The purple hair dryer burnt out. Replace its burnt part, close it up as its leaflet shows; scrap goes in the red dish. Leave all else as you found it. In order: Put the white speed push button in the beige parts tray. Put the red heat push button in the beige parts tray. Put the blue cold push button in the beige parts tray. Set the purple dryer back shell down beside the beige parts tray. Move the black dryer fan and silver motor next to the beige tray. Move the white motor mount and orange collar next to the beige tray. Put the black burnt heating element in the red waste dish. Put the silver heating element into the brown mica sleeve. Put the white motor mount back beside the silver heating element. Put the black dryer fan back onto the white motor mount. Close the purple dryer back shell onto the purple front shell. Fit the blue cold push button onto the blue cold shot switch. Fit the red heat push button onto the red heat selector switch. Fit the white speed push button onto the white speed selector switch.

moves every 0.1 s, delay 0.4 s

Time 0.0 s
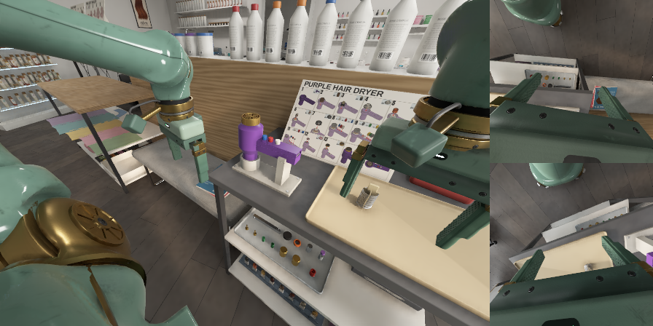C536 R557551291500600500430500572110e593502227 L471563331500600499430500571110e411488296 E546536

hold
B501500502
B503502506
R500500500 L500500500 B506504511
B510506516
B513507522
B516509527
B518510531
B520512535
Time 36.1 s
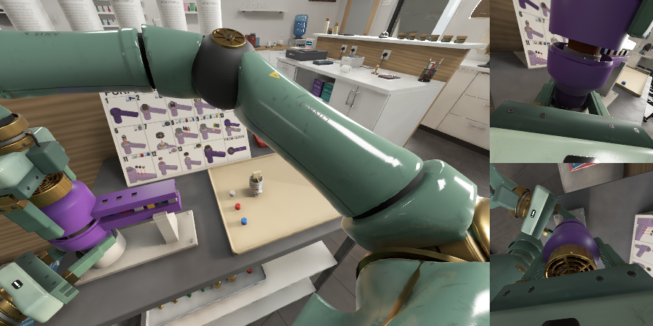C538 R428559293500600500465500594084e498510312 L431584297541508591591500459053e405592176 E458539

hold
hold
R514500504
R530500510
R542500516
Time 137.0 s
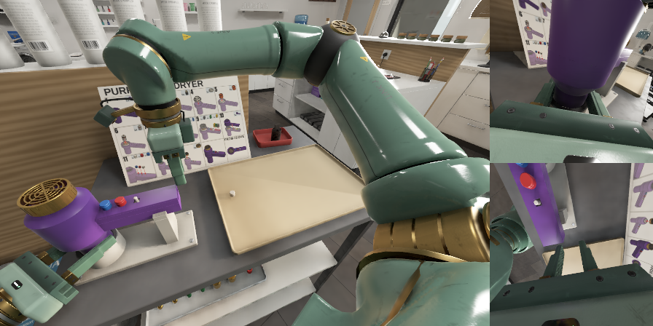C539 R471564319499600500464500593030e540509335 L431584297541508591591500459053e405592176 E458539

R529536521
R522534516
R513528509
R506518503
R502508501
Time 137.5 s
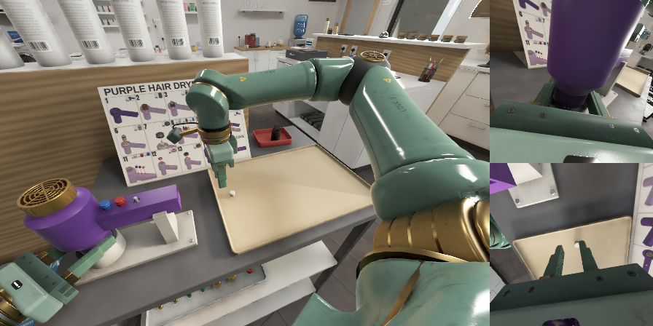C539 R489581333500600500464500593030e560520339 L431584297541508591591500459053e405592176 E458539

hold
hold
R500499499
R500502499
R500509500
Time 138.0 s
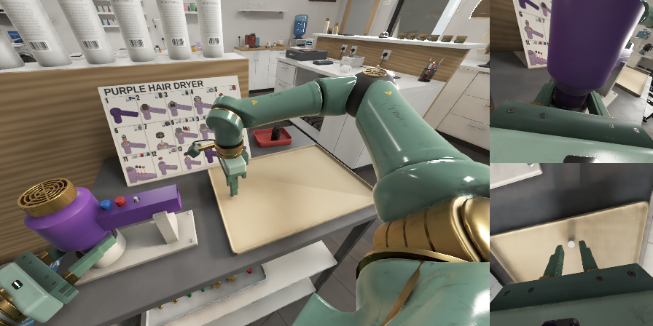C538 R494592337500600500464500593030e566526340 L431584297541508591591500459053e405592176 E458539

R501513500
R501512500
R500508500
hold
hold
R500499499500500500478
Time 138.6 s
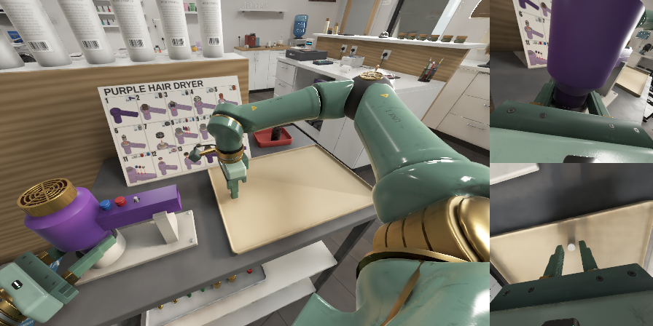C538 R494596337500600500464500593030e566528340 L431584297541508591591500459053e405592176 E458539

hold
R500500500
hold
hold
hold
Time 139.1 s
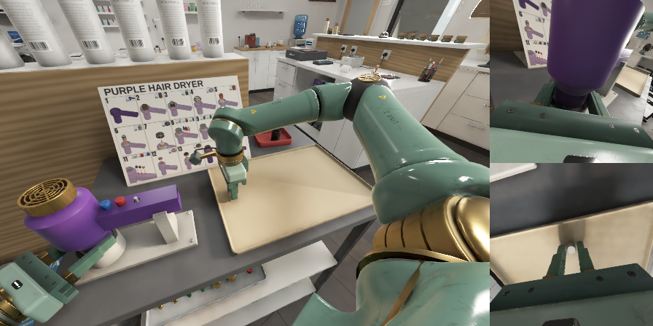C538 R494598336500600500464500593015e566529340 L431584297541508591591500459053e405592176 E458539

R500488500
R500476500
R500473500
R500478500
R500487500
hold
R500499500
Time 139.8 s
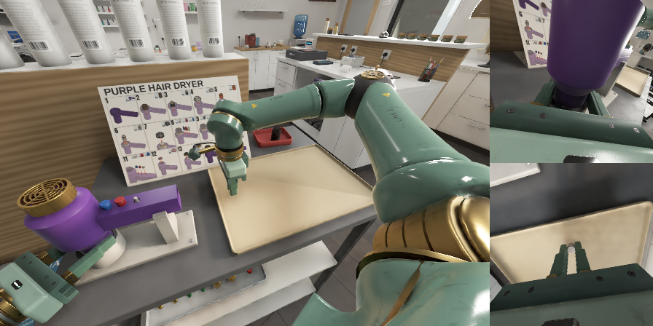C538 R494593337500600500464500593015e566527340 L431584297541508591591500459053e405592176 E458539

hold
R499498499
R494489495
R487478489
R478470482e477479497
R471466477e468478497
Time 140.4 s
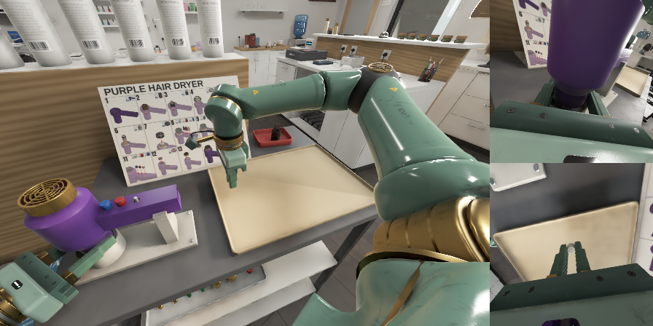C538 R494587337500600500464500593015e567524339 L431584297541508591591500459053e405592176 E458539

R467465473e465480496
R466467473e462480493
R465468473
R465470472
R463473471
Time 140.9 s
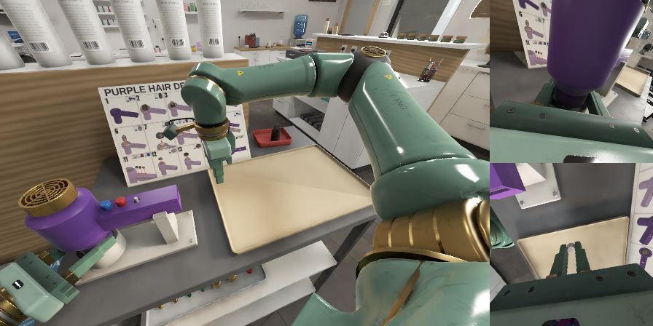C538 R485574329500600500464500593015e557517339 L431584297541508591591500459053e405592176 E458539

R462477470
R464486471
R469497474
R480510484
R491518493
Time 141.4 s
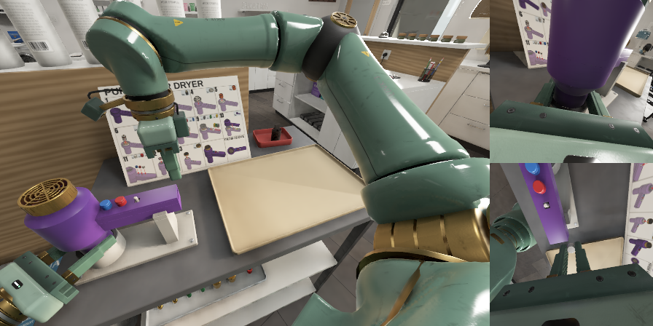C538 R466557313501600500464500593015e536506333 L431584297541508591591500459053e405592176 E458539

R498514499
hold
hold
hold
R500504500
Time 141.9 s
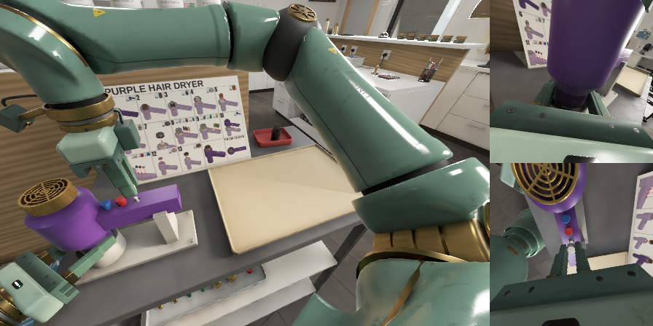C538 R452558302500600500464500593015e521506327 L431584297541508591591500459053e405592176 E458539

R500507500
R500508500
R500507500
R500507499
R500506499
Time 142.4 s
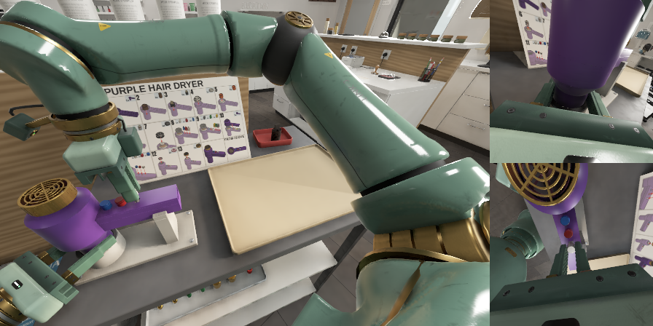C538 R452560302500600500464500593015e521507327 L431584297541508591591500459053e405592176 E458539

hold
R500504500
hold
hold
R500501500
R500498500
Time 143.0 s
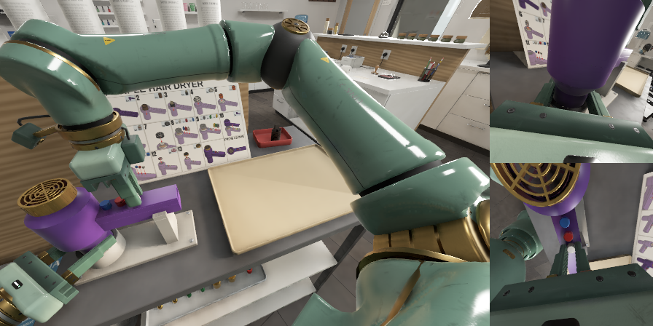C538 R452563302500600500464500593015e520509328 L431584297541508591591500459053e405592176 E458539

hold
R500498499
hold
hold
R500498499500500500515 L500501499499500501533
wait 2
L500500500
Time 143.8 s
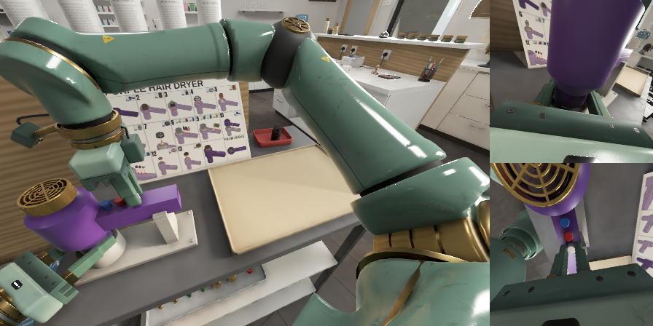C539 R452563302500600500464500593015e520508328 L431584297541508591591500459053e405592176 E458539

R501493500 L497498493
R501481500 L491496481
R506471497 L486495467
R515465492 L481493457
R526466487 L482493458
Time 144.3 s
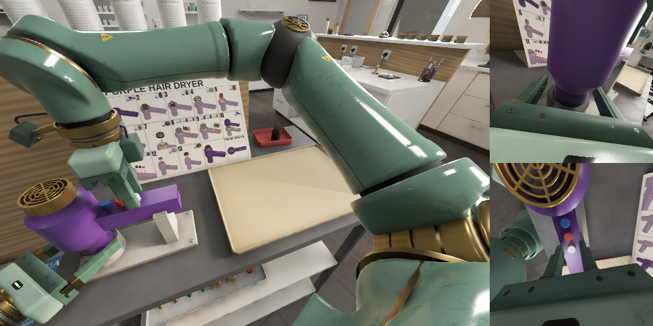C539 R452561302500600500464500593030e520507327 L430584295541509591591500459086e404591174 E458539

R536474482 L486494467
R535483483 L492496480
R528488487 L497498492
R517493492
R508497496
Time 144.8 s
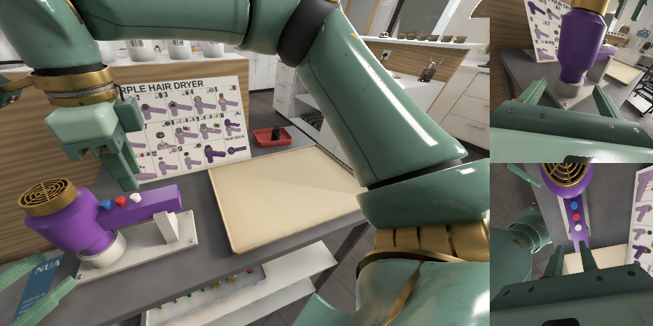C538 R460546298500600500464500593030e526500326 L422581278541510591591500459086e404585158 E458539

hold
hold
hold
hold
hold
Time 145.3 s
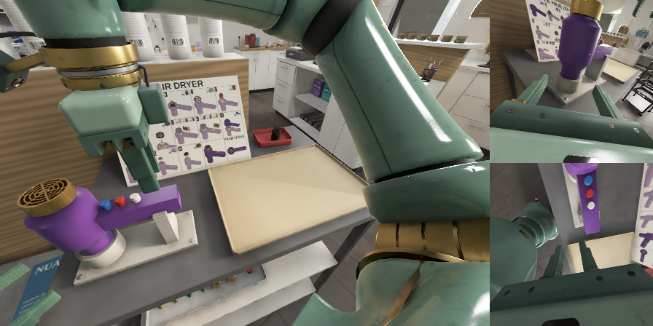C539 R470542293500600500464500593030e535497327 L421581274541509591591500459086e405583153 E458539

hold
hold
hold
hold
hold
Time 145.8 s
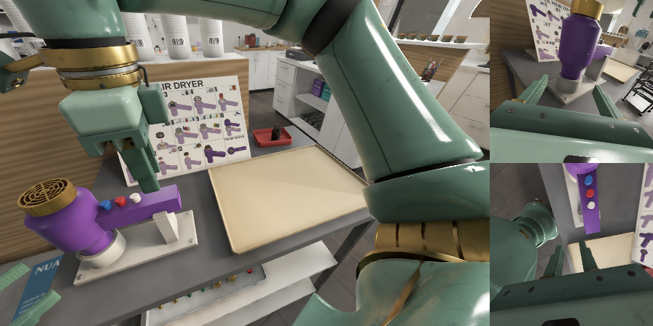C538 R470542293500600500464500593030e535497327 L421581274541509591591500459086e405583153 E458539

hold
hold
hold
hold
hold
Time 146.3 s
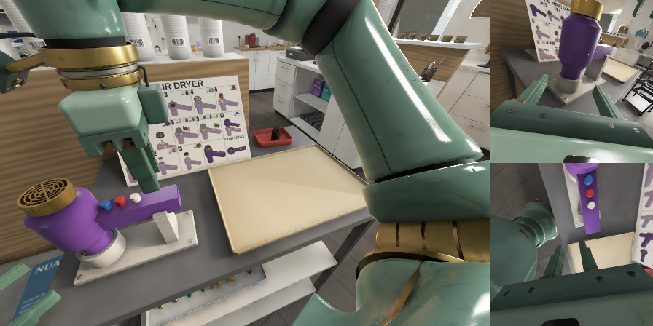C538 R470542293500600500464500593030e535497327 L421581274541509591591500459086e405583153 E458539

done
